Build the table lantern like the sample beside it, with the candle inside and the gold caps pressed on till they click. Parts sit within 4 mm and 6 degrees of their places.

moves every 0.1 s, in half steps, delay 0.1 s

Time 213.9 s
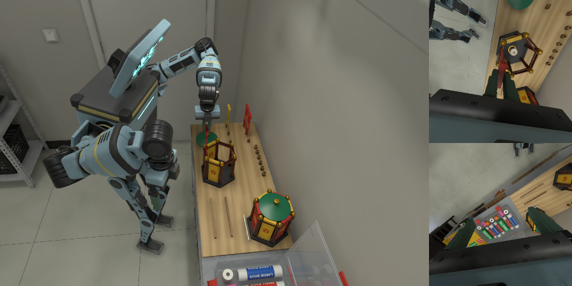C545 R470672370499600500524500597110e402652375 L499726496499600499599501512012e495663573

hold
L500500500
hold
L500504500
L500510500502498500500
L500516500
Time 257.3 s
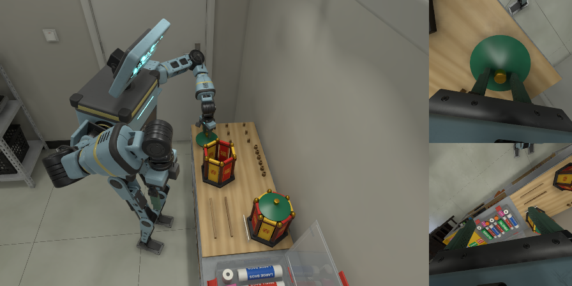C545 R471672371499600500524500597110e402652375 L500800562499600500440500580042e478706626

L500498500500500500472
hold
hold
L500496500
L500476498
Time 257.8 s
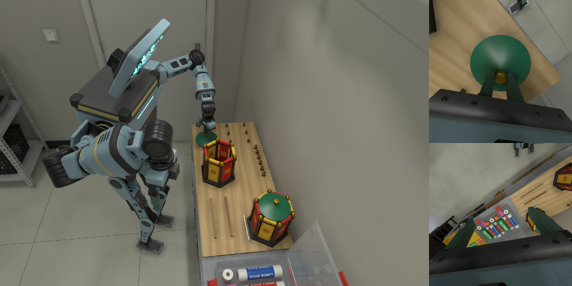C545 R471672371499600500524500597110e402652375 L500800562499600500440500580023e478706626

L500448498
L501420496e484468515
L500400492e484462515
L504390484e490464508
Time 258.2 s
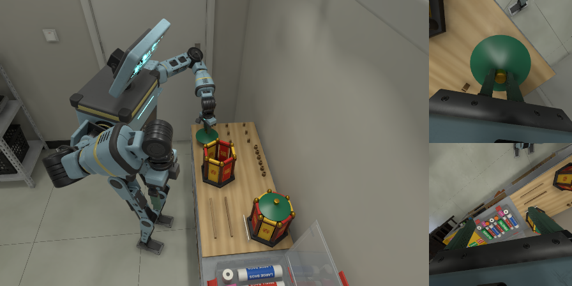C545 R471672371499600500524500597110e402652375 L500790562500600500440500580023e475702628

L505392479e498466500
L509394469e509462490
L512396458e522458474
L515404444e536454461
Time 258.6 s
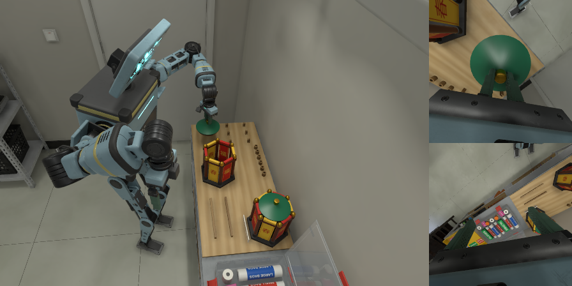C545 R470672371499600500524500597110e402652375 L501766557500600500440500580023e475694628

L518416432e545454449
L523428419e552454434
L525440409e553456422
L525458401e554464410
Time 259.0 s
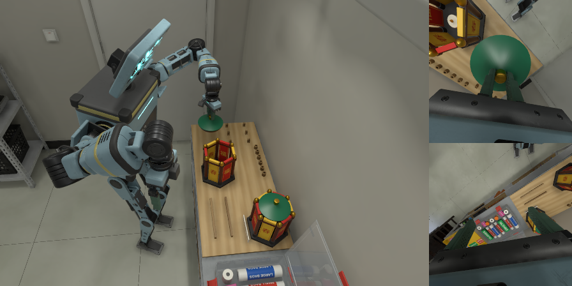C545 R471672371499600500524500597110e402652375 L505748543499600500440500580023e484684617

L526474397e552472403
L529492394e546482400
L529504394e543494397
L528510398e534500401
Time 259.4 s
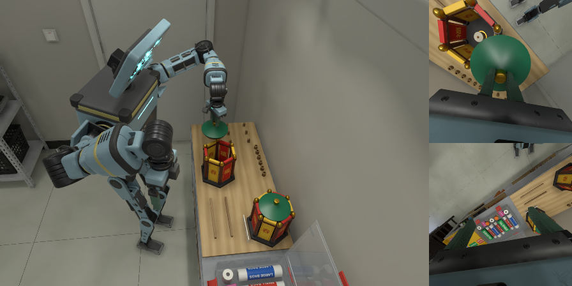C545 R471672370499600500524500597110e402652375 L511742521499600500440499580023e495678596

L524522405e528508406
L519518426
L514516450
L507508477
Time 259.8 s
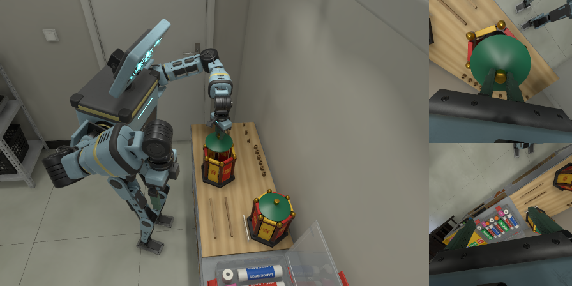C545 R471672370499600500524500597110e402652375 L516745500499600500440499580023e502680574

hold
hold
hold
L502506500
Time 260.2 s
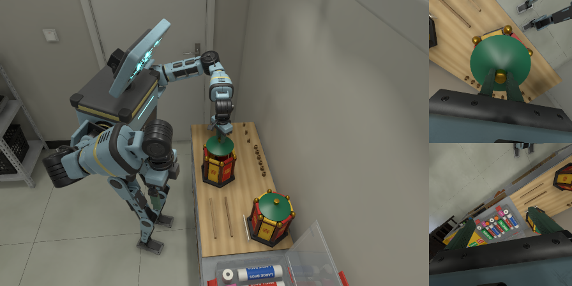C545 R471672371499600500524500597110e402652375 L517746498499600500440500580023e502680573

L502514500500498500500
L500524500
L500530500
L500534500
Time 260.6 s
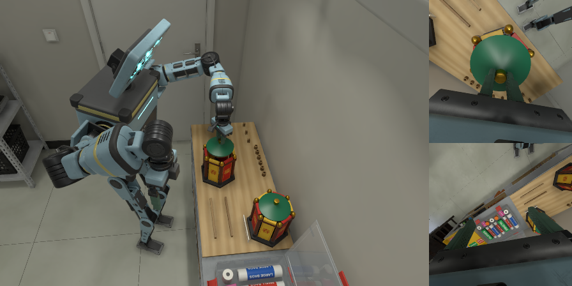C545 R471672370499600500524500597110e402652375 L517750498499600500439500580023e503683573

L500532500
L500526500
L500516500
L500508500
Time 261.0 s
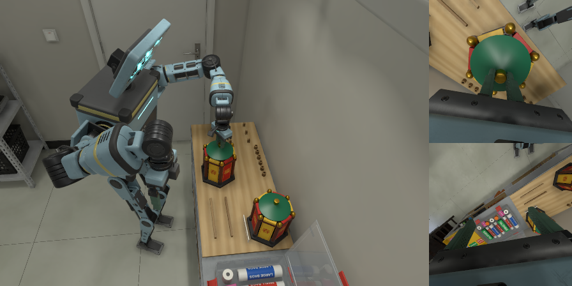C545 R471672370499600500524500597110e402652375 L517756498499600500439500580023e503685573

hold
hold
L500500500500500500521
hold
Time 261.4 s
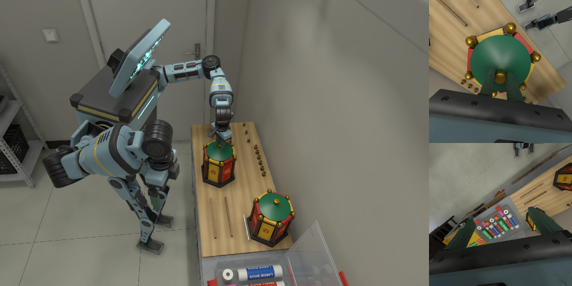C545 R471672370499600500524500597110e402652375 L517757498499600500439500580023e503686573

hold
hold
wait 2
L500490500
L500470500
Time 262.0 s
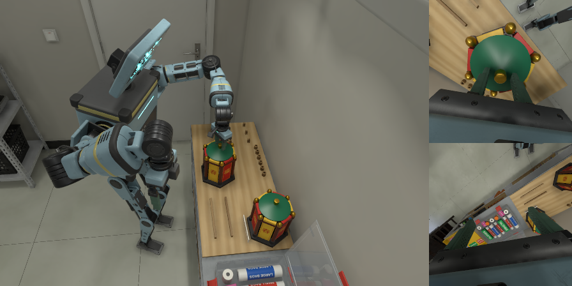C545 R471672370499600500524500597110e402652375 L517757498499600500439500580044e503686573

L497450505e492470508
L493440513e488464516
L484442533e485468538
L471452563e480474567
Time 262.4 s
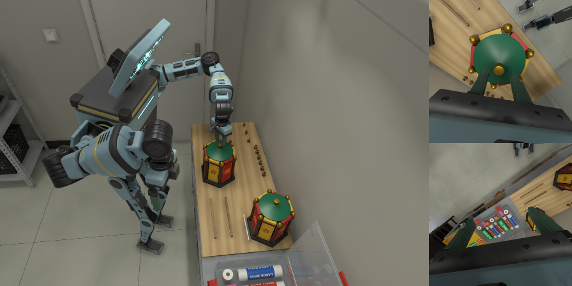C545 R471672370499600500524500597110e402652375 L516748499499600500439500579044e502680575

L462462583e473480588
L457472595e467488595
L455480594
L454488592
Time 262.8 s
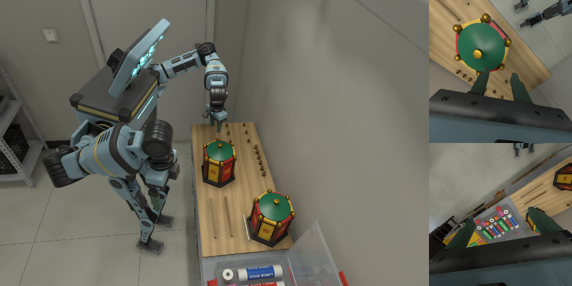C545 R471671371499600500524500597110e402652375 L509739515500600499439501580044e496676592

L461490577
L472494557
L484498533
L494500515
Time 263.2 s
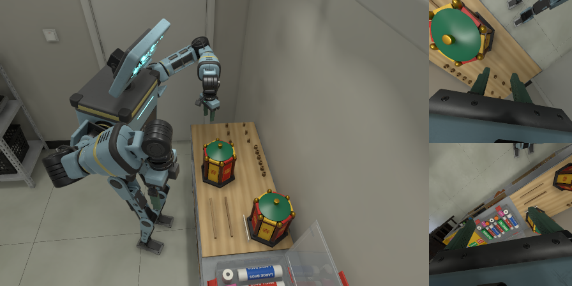C545 R470672371499600500524500597110e402652375 L501737532500600499439500580044e488678608

hold
hold
hold
hold
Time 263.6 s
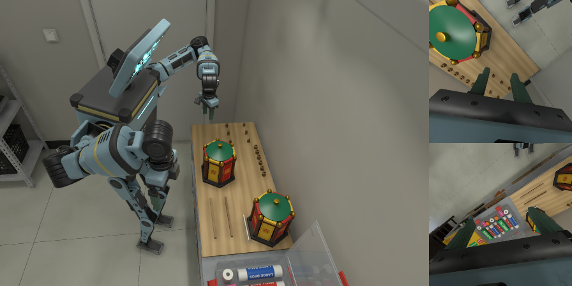C545 R471672370499600500524500597110e402652375 L500737534499600500439500580044e487678610

hold
hold
hold
hold
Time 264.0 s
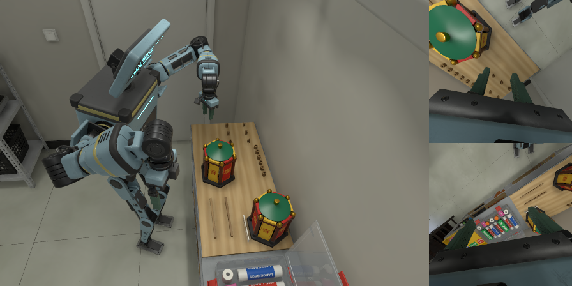C545 R471672370499600500524500597110e402652375 L500737534499600500439500580044e487678610

hold
hold
hold
hold
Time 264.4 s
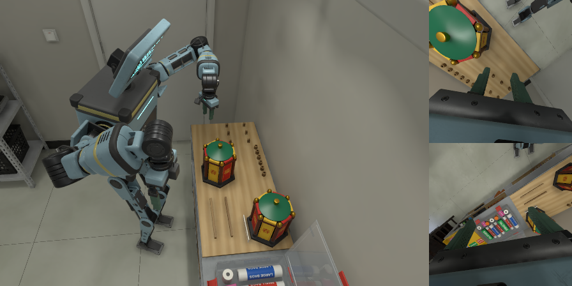C545 R471672370499600500524500597110e402652375 L500737534499600500439500580044e487678610

done
